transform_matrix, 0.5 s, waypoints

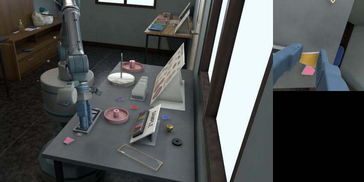R 513 -445 84, 29 -26 -92, 28 -90 34, 33. Base. Camera 1051 -1055 648, -40 80 -45, 88 48 5
matrix: 0.914 0.280 0.295 0.513 0.358 -0.896 -0.261 -0.445 0.191 0.344 -0.919 0.084; gripper: 0.033
base: 0.000 0.000 0.000

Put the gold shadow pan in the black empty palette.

matrix: 0.608 0.740 0.289 0.480 0.794 -0.565 -0.224 -0.382 -0.002 0.365 -0.931 0.095; gripper: 0.024
